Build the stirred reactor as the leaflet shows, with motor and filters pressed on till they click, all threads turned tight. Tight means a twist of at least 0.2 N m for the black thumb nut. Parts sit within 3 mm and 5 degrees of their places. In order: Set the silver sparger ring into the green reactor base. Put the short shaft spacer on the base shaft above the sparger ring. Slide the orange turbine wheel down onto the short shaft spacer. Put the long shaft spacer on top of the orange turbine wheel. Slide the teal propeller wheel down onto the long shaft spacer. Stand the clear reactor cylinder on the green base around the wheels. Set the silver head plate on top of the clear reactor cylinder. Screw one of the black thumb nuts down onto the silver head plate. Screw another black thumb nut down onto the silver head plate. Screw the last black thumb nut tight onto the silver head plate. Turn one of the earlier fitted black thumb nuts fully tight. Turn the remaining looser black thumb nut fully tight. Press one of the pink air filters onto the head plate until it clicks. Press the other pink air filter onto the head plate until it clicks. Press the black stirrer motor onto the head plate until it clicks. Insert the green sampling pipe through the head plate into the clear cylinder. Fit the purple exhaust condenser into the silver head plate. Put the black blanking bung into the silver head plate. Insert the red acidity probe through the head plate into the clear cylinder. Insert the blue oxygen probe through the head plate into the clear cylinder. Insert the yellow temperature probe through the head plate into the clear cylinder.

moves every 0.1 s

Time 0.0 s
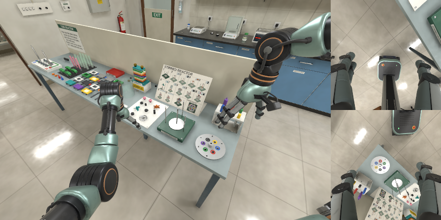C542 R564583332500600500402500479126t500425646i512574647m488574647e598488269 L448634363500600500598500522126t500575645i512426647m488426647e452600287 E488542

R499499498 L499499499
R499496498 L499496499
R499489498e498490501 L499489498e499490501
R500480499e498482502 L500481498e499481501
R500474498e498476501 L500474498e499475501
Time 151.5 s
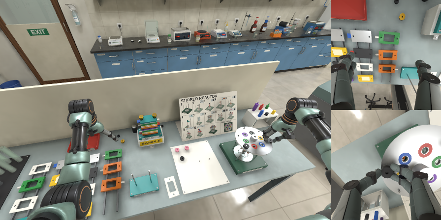C542 R640649357499600500404500526017t500483645i512518647m488517646e621590280 L417647353500600500598500521126t500575645i512426647m488426647e432611277 E488542

R499498497500560499500m500489496
R499498497501559500500
R498498497501558500500
R498498498500558500500
R498498498500559500500
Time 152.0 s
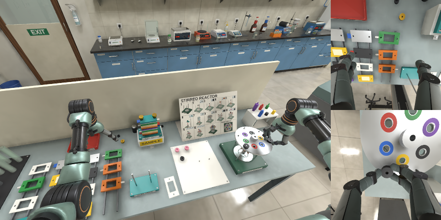C542 R640649357500600500475500597016t500483645i512518647m488516646e622589279 L417647353500600500598500521126t500575645i512426647m488426647e432611277 E488542

R498498498500559500500
R498498498500558500500
R498498499500558500500
R498498499500558500500
R498498499500559500500
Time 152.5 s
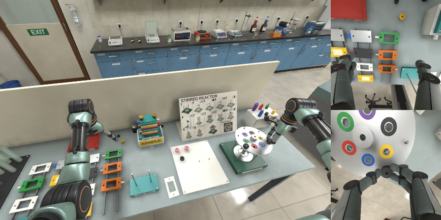C542 R639650357500600500571500571016t500483645i512517646m488516646e621590279 L417647353500600500598500521126t500575645i512426647m488426647e432611277 E488542

R498498499500559500500
R499498499500558499500
R499498500500559499500
R499498500500559500500
R500498500501559500500
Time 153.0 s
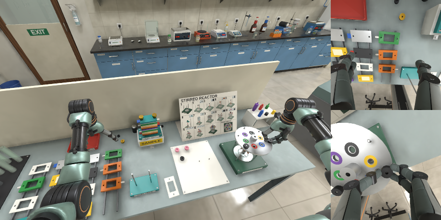C542 R639650358500600500596500474016t500483645i512517646m488516646e621590280 L417647353500600500598500521126t500575645i512426647m488426647e432611277 E488542

R500498500501558500500
R500498499500558500500
R500498499500558500500t500507497i500493498m500495498
R501498499500558500500t500501500i500499500m500499500
R500498499500538500500t500499500i500501500m500501500
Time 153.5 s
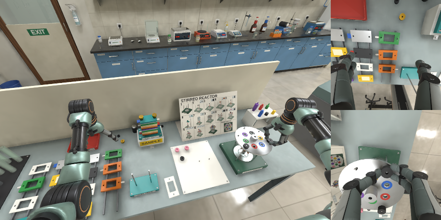C542 R639650358500600500527500404017t500482645i512518647m488517646e621590280 L417647353500600500598500521126t500575645i512426647m488426647e432611277 E488542

R499499499500494500500t500498500i500503500m500502500
R499499498500457499500t500496500i500503500m500503500
R498499498500443500500t500494500i500505500m500505500
R498498497500440500500i500504500m500506500
R498499497500440500500m500504500
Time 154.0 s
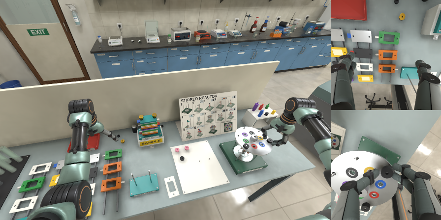C542 R639650358500600500575500434029t500476645i512523647m488522646e621590280 L417647353500600500598500521126t500575645i512426647m488426647e432611277 E488542

R499499497500439500500
R499498497500440500500
R499498497500441500500
R499498497500441500500
R500498497500441500500
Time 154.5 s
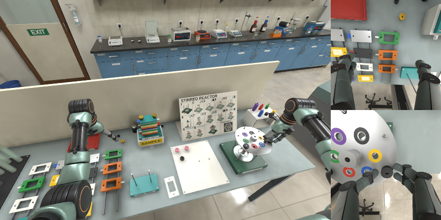C542 R639650357500600500594500535031t500475645i512524647m488524646e621590279 L417647353500600500598500521126t500575645i512426647m488426647e432611277 E488542

R500498497500440500500
R500499498500440500500
R500499498500439500500
R500499498500441500500
R501498498500440500500
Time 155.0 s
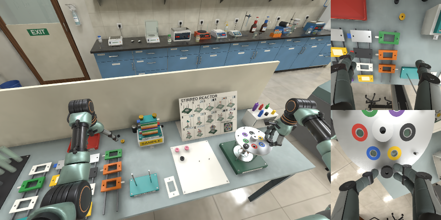C542 R639650357500600500516500599031t500475645i512524647m488524646e622590279 L417647353500600500598500521126t500575645i512426647m488426647e432611277 E488542

R501498498500439500500
R501498499500439500500
R500499499500439500500
R499499499500440500500
R500498499500441500500
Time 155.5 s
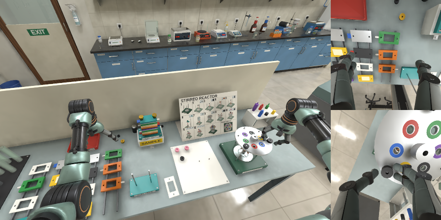C542 R640650357500600500421500561031t500475645i512524647m488524646e621590279 L417647353500600500598500521126t500575645i512426647m488426647e432611277 E488542

R500498499500440500500
R499498500500440500500
R499498500500439500500
R499498500500439500500
R499499499500441500500t500505500i500494500m500495500
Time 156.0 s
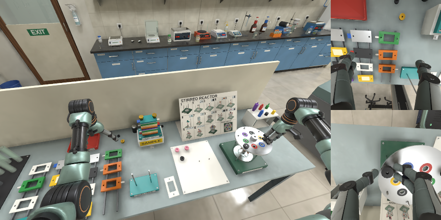C542 R640649358500600500409500459031t500475645i512524647m488524646e621590280 L417647353500600500598500521126t500575645i512426647m488426647e432611277 E488542

R498499499500441500500
R498499499500445500500t500505500i500494500
R498498499500465500500t500505500i500495500m500495500
Rt500501500i500498499m500499500
Rt500503498i500496498m500497499
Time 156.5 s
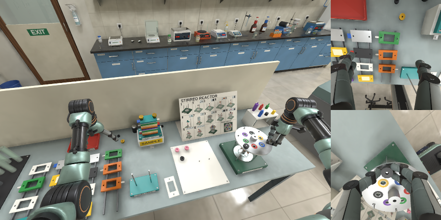C542 R640650358500600499459499409020t500482646i512518647m488519647e620590281 L417647353500600500598500521126t500575645i512426647m488426647e432611277 E488542

Rt500509496i500492496m500493497
R500499498501505500500t500514494i500488496m500490496
R500498498501525500500t500512495
R500498498500546500500t500512496m500490497
R500498498500556500500
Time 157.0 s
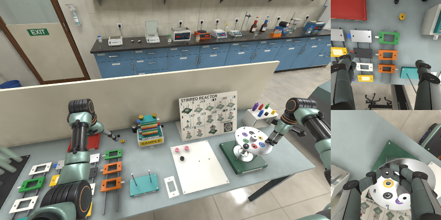C542 R640650358500600500425500434016t500484644i512517646m488517646e621590280 L417647353500600500598500521126t500575645i512426647m488426647e432611278 E488542

R500498497500558500500
R500498497500560500500i500489496
R499498497500559500500
R499498497500558499500
R499498497500558500500
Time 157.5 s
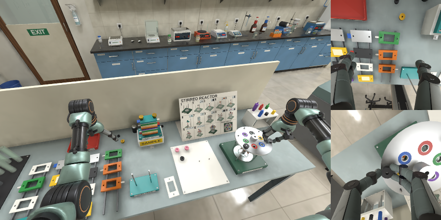C542 R640650357500600500406500533016t500484645i512516646m488517646e621590279 L417647353500600500598500521126t500575645i512426647m488426647e432611277 E488542

R499498498500558500500
R499498498500558500500
R498498498500559500500
R498498498500559500500
R498498498500560500500
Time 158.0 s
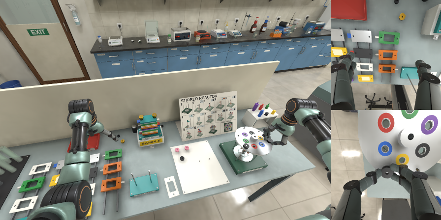C542 R639650357500600500480500598016t500484645i512516646m488517646e621590279 L417647353500600500598500521126t500575645i512426647m488426647e432611277 E488542

R498498498500560500500
R499498499500559500500
R499498499500559499500
R499498499500558499500
R499498499501559500500
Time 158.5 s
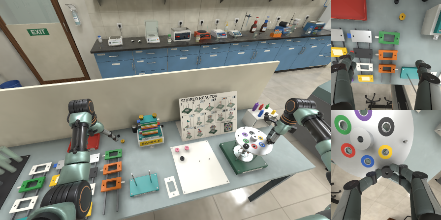C542 R639650357500600499575500566016t500483645i512516646m488517646e621590279 L417647353500600500598500521126t500575645i512426647m488426647e432611277 E488542

R499498499501559500500
R499497499500559500500
R499498499500559500500
R499498499500560500500
R500497499500560499500
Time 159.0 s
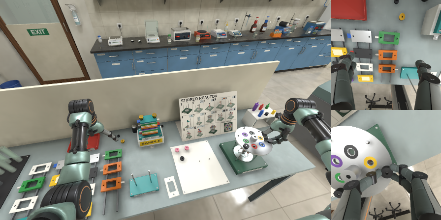C542 R639650358500600500595500468016t500483645i512516646m488517646e621590279 L417647353500600500598500521126t500575645i512426647m488426647e432611277 E488542

R500498499500559500500
R500498499500558500500
R500497499500558500500t500509497i500493498m500494498
R500497499500558499500t500503499i500498499m500498499
R500498499500548499500t500499500i500501500m500501500
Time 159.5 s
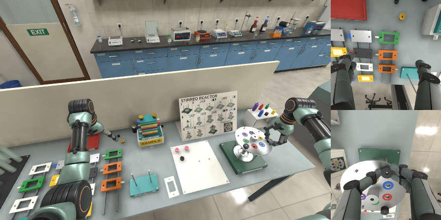C542 R639650358500600500522500402017t500483645i512517646m488518646e620590280 L417647353500600500598500521126t500575645i512426647m488426647e432611277 E488542

R499498498500507500500t500498500i500502500m500502500
R498498498500466500500t500496500i500503500m500503500
R498498498500445500500t500495500i500504500m500504500
R498498497500441500500t500495500i500505500m500505500
R498499497500440500500t500496500m500503500
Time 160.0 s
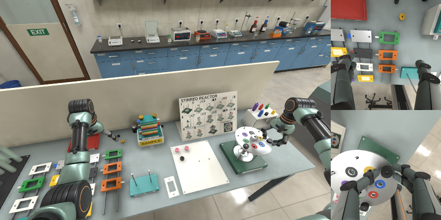C542 R639650358500600500577500436028t500477645i512522647m488523646e621590280 L417647353500600500598500521126t500575645i512426647m488426647e432611277 E488542

R498499497500439500500
R499498497500440500500
R499498497500440500500
R500498497500440500500
R500498497500440500500
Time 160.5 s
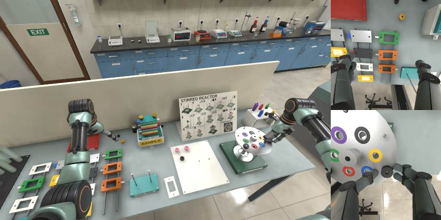C542 R639650357500600500593500537031t500475645i512524647m488524646e621590279 L417647353500600500598500521126t500575645i512426647m488426647e432611277 E488542

R500498497500440500500
R500499498500440500500
R500499498500439500500
R500499498500440500500
R500498498500439500500
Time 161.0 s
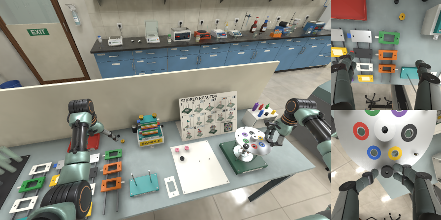C542 R639650357500600500512500599031t500475645i512524647m488524646e622590279 L417647353500600500598500521126t500575645i512426647m488426647e432611277 E488542

R500498498500441500500
R501498499500440500500
R501499499500440500500
R500499499500441500500
R499499499500441500500
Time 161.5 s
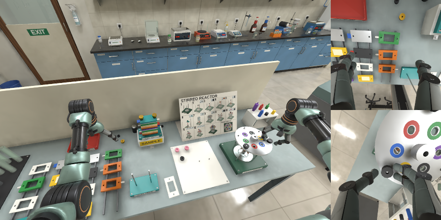C542 R640650357500600500419500559031t500475645i512524647m488524646e622590279 L417647353500600500598500521126t500575645i512426647m488426647e432611277 E488542

R499498499500439500500
R500498500500440500500
R500498500500440500500
R499498500500440500500
R498498499500439499500t500503500i500497500m500497500
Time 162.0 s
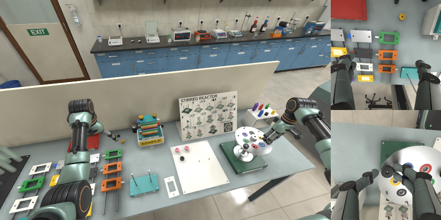C542 R640650358500600500409500457031t500475645i512524647m488524646e621590280 L417647353500600500598500521126t500575645i512426647m488426647e432611277 E488542

R498499499500440500500t500504500i500495500m500495500
R498499499500441500500t500504500
R499498499500459500500t500504500i500495500m500495500
R499498498501482500500t500504500i500496500m500495500
Rt500501500i500499500m500499500
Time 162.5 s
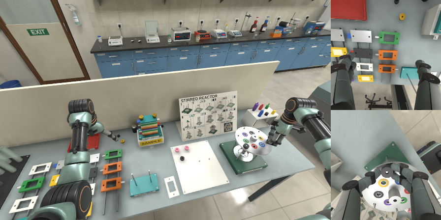C542 R640650358500600500458500409020t500481645i512518647m488518647e621590280 L417647353500600500598500521126t500575645i512426647m488426647e432611277 E488542

Rt500504498i500496498m500496498
Rt500510496i500492497m500493497
Rt500513494i500490496m500490496
R500498499500509499500
R500498498500531500500t500512496i500489497m500489497
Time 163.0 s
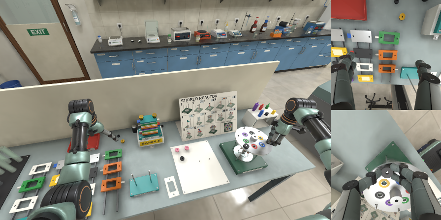C542 R640650358500600500449500414016t500484644i512517646m488518646e621590280 L417647353500600500598500521126t500575645i512426647m488426647e432611277 E488542

R500498498500550500500
R500498497500559500500t500511496i500490497
R500498497500560500500t500507498i500493498m500493498
R500498497500559500500
R500498497500559500500
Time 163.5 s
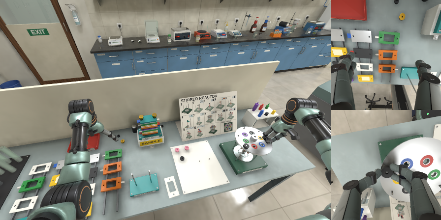C542 R640650358500600500400500499017t500483645i512516646m488517646e621590280 L417647353500600500598500521126t500575645i512426647m488426647e432611277 E488542

R500498497500560500500t500509496m500492497
R499499497500560500500i500492497
R499499497500560499500t500511496i500491497m500490497
R499498497500561500500t500509497i500492497m500491497
R498498497500559500500t500507497i500493497m500493497
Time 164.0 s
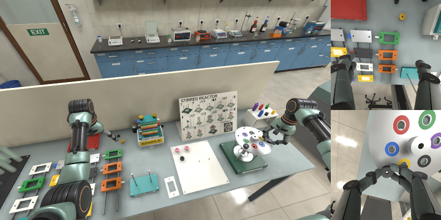C542 R640650357500600500452500588016t500483645i512517646m488517646e622590279 L417647353500600500598500521126t500575645i512426647m488426647e432611277 E488542

R498499498500560500500t500509496i500492497m500492497
R498499498500560500500t500510496i500491497m500491497
R498498498500561500500t500508497i500494498m500493498
R498498498500561500500
R498498499500560500500
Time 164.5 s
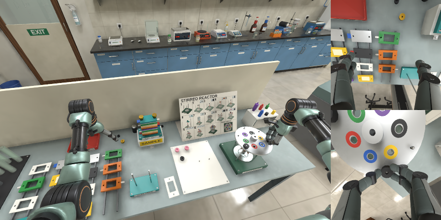C542 R639650357500600500554500584017t500483645i512516646m488517646e622590279 L417647353500600500598500521126t500575645i512426647m488426647e432611277 E488542

R498498499500559500500
R498498499500559500500
R499498499500560499500
R499499499500560499500
R499498500500560500500
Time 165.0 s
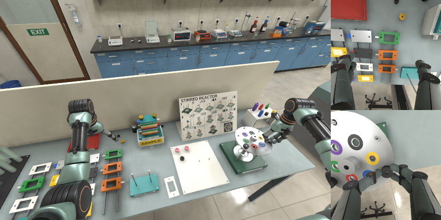C542 R639650357500600500600500494017t500483645i512516646m488517646e621590280 L417647353500600500598500521126t500575645i512426647m488426647e432611277 E488542

R500498500501560500500
R500499500501560500500
R500498499500559500500t500509497i500493498
R500498499500560500500t500507497i500495498m500494498
R500499499500560500500t500502499i500498499m500498499
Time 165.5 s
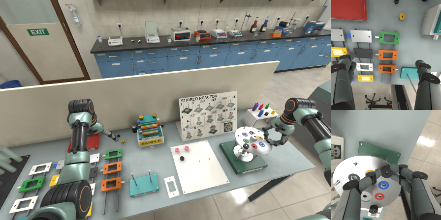C542 R639650358500600500544500410017t500483645i512516646m488517646e621590280 L417647353500600500598500521126t500575645i512426647m488426647e432611277 E488542

R500499499500552500500t500499500i500501500m500501500
R500498499500514500500t500498500i500502500m500502500
R499498498500469500500t500496500i500504500m500503500
R498499498500445500500t500496500i500505500m500504500
R498499498500439500500
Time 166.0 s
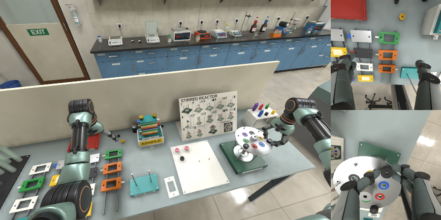C542 R639650358500600500561500421026t500478645i512521646m488521646e620590280 L417647353500600500598500521126t500575645i512426647m488426647e432611277 E488542

R498499497500440500500t500498500i500503500m500503500
R498498497501440500500t500498500i500502500
R498498497501440500500
R499498497500440500500
R500498497500439500500t500499501
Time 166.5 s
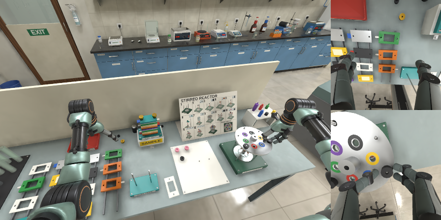C542 R639650358500600500599500514030t500476645i512523646m488524646e621590280 L417647353500600501598500521126t500575645i512426647m488426647e432611278 E488542

R500499497500439500500
R500498497500439500500
R500498497500440500500
R500498498501440500500
R500499498501441500500
